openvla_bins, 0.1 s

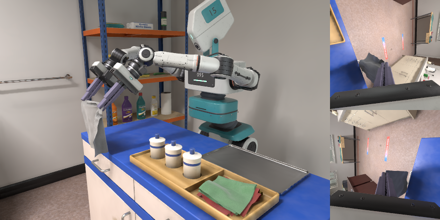R -349 -48 1051, -51 80 -33, 57 59 57, 2. L -238 -13 906, -64 76 -13, -57 -59 -57, 2. Base. Camera 404, -1 -97 -24

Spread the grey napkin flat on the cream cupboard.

128 139 131 128 128 128 8 128 139 131 128 128 128 0 128 128 128
